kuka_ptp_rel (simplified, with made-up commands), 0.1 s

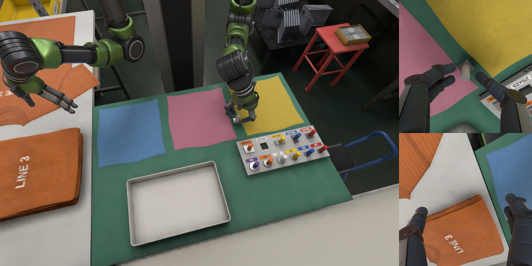R joints 46 -7 134 -36 -104 -132, 258 -498 148, 0 0 -100, 34 94 0, 126, tips 0 -75 146, 12 74 147, -12 74 147. L joints -25 -12 122 -35 -93 -119, 394 142 53, -3 -2 -100, 73 69 -3, 33, tips 0 25 145, 12 -24 146, -12 -25 147. Torso joints 630. Base. Camera 758 -100 707, -45 11 -89, 23 97 0

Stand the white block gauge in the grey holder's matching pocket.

L: GRIP(26.9)
L: SET_thumb({thumb_x 0.0, thumb_y 2.0, thumb_z 1.0})
L: SET_index({index_x 0.0, index_y 0.0, index_z 1.0})
L: SET_middle({middle_x 0.0, middle_y -0.9, middle_z 1.0})
